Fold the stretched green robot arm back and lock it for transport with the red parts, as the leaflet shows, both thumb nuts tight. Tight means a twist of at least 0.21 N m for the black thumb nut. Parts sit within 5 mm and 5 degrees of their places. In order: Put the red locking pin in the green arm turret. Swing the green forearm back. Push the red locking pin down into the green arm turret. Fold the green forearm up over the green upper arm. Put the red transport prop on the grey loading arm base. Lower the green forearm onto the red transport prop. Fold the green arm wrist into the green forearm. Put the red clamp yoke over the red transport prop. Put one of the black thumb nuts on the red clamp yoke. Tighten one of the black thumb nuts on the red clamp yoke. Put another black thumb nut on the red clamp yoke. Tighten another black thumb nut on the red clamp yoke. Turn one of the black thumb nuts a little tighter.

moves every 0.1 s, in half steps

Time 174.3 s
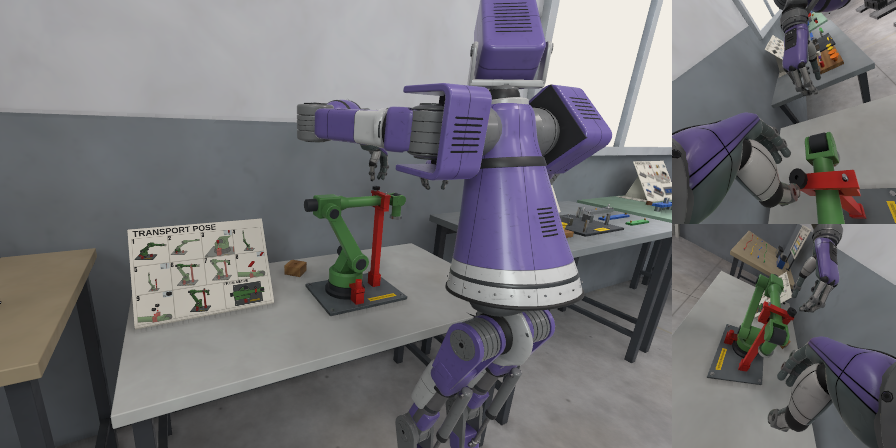C517 R596557576503600500400503498041t515519624i524575625m506575626r490540566e671534536 L538548563500600500436500423038t516480624i523427625m506427625r490459565e487503480

R501498498 L495498497t500503500i500497500m501497500
R509494491496500503500 L463486485502496501500
R519490485494498508500 L427474471504492502500e464484447
R523488483492498511500 L408466460504488505500m500499500
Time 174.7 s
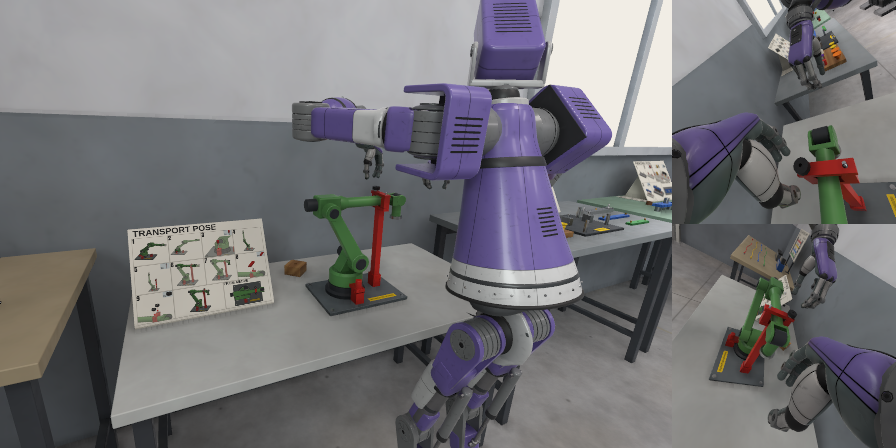C517 R598556575501600497400501498041t515519624i524575625m506575626r490540566e674533535 L531546560499600502438501421043t515482624i523424625m507424625r490460566e483502475

R524488481492498511500 L407464458503490504500
R523490483490498511500 L408466460503490504500
R523490483490498511500 L407466462504490502500
R524490481490498511500 L405466461504490502500
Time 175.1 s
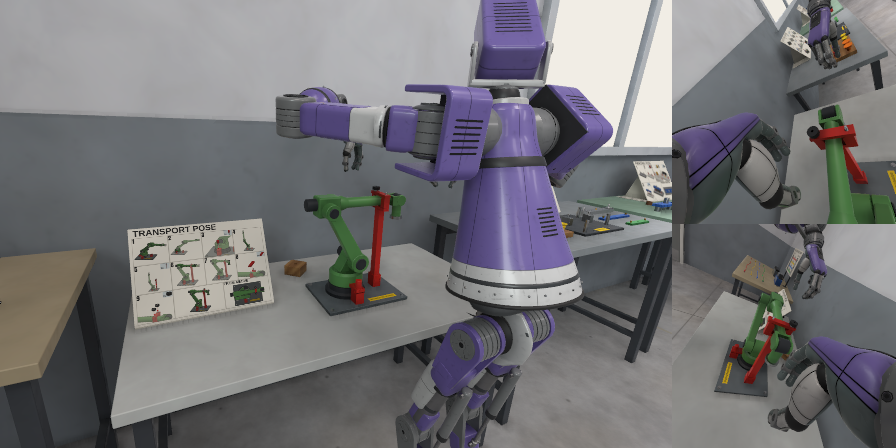C517 R601554571494599492400493497041t515519624i524575625m506575626r490540566e679532531 L514539553497600504444501417044t515482624i523424625m507424625r490460566e476500461

R524488481490496511500 L407466462503490504500e481488442
R523488483490496511500 L408466460503490504500e484486444
R525490484490498511500 L407464462503490504500e488490446
R523492483490498511500 L405464461503490504500e489494451
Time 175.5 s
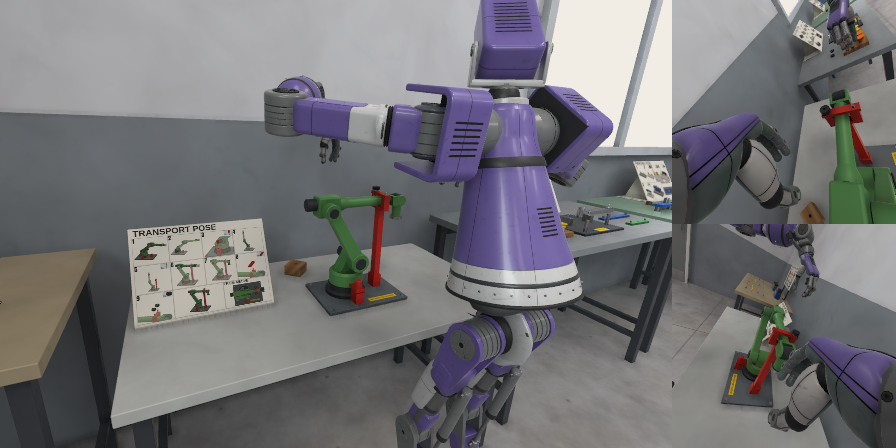C517 R607551566485598484401484495041t515519624i524575625m506575626r490540566e685531527 L492531544494600507451503413044t515482624i523424625m507424625r490460566e472498449

R523492483490496511500 L409466463504490505500e491494457
R523494483490496511500 L408468460504488505500e493496462
R523490483490498511500 L410464461503490504500e496494464
R523492483490498511500 L406464460503490504500e498492470
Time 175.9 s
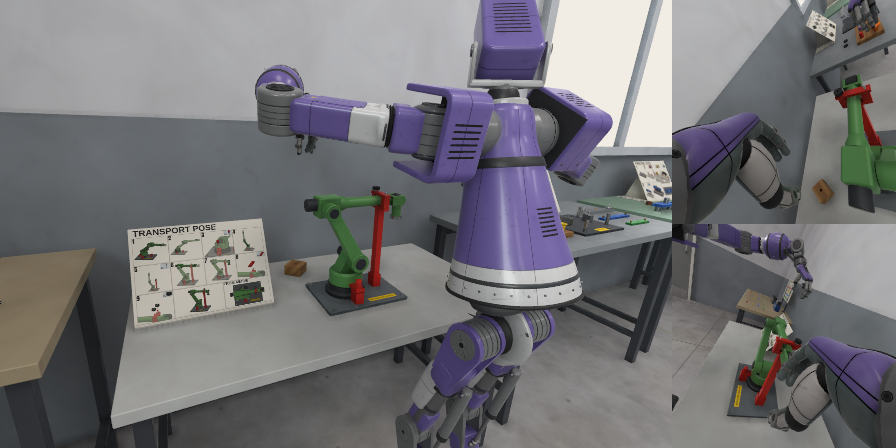C517 R611549562478595478403476494041t515519624i524575625m506575626r490540566e690530523 L472524536491599509457505410044t515482624i523424625m507424625r490460566e471497441

R522494484490498511500 L409468463503490504500
R522490484492498511500 L407464462505488503500
R520492483491498509500 L415468464504490502500
R513496489495498506500 L447480476501494503500
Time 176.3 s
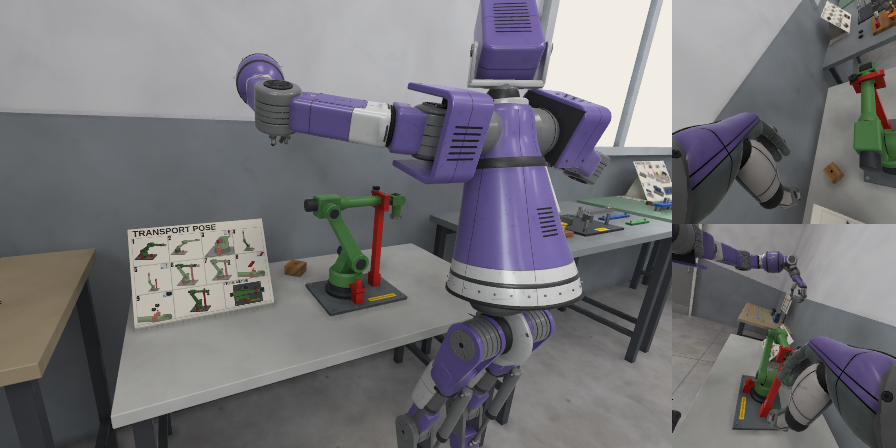C517 R615548559471591471405468495041t515519624i524575625m506575626r490540566e694528519 L453517528489599511464507407044t515482624i523424625m507424625r490460566e470496437

L481492492
hold
hold
hold
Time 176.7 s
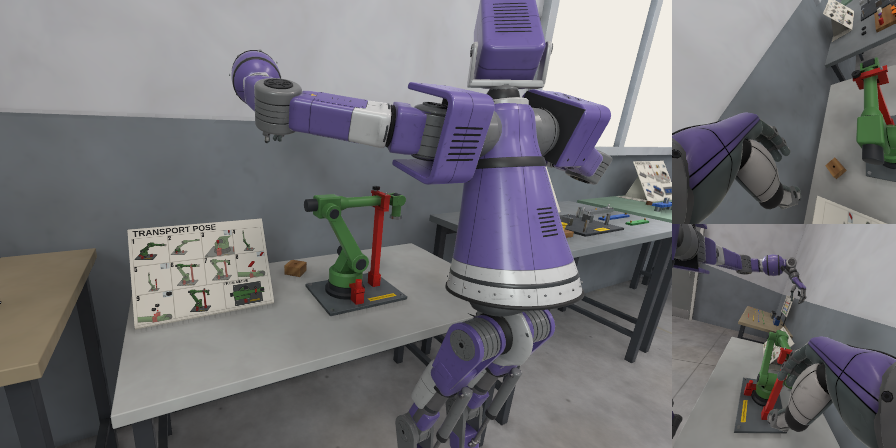C517 R616548558470591470406467495041t515519624i524575625m506575626r490540566e694528519 L451516527488599511465506407044t515482624i523424625m507424625r490460566e470496437

hold
R500504500498500499500 L499506502
R499514502e498510504 L498518504e495520504
R499526502498500499500e497524505 L498530504498500499500e491540509
R500536500e499538506 L498542504e485558510
